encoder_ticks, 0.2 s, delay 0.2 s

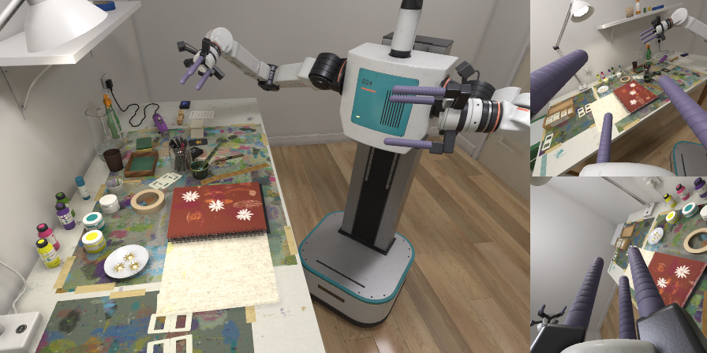R joints 136 121 76 126 88 60 -18, 508 -484 400, 90 35 -26, 30 -93 -21, 44. L joints 156 88 42 133 -7 -36 132, 476 134 459, 32 -94 -7, -95 -32 1, 116. Torso joints 667. Camera 1155 309 750, -64 -49 -59, -61 79 0
3600,3421,2912,3479,3053,2730,1838,44,3823,3050,2530,3556,1966,1643,3545,116,667

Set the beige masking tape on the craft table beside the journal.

3515,3300,2879,3459,2846,2747,2066,44,3823,3050,2530,3556,1966,1643,3545,116,667
